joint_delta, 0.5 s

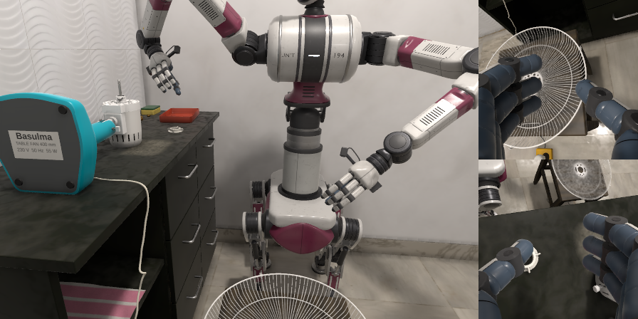R joints 150 28 -92 121 -127 92 48, 207 -496 1024, 45 52 -73, 89 -19 42, 48, tips 0 -34 145, 23 32 147, 0 32 147, -23 32 147. L joints 91 40 52 105 12 1 -65, 506 46 753, 22 -75 -63, -90 9 -43, 32, tips 0 26 144, 23 -24 146, 0 -24 146, -23 -24 146. Torso joints 179. Camera 1324 -117 1156, -94 -11 -33, -12 99 0

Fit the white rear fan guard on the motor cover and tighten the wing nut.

R456427540537510373368502t500500500i500501500m500501500r500501500 L315477614472351704444505t500501500i500497500m500497500r500497500 T499
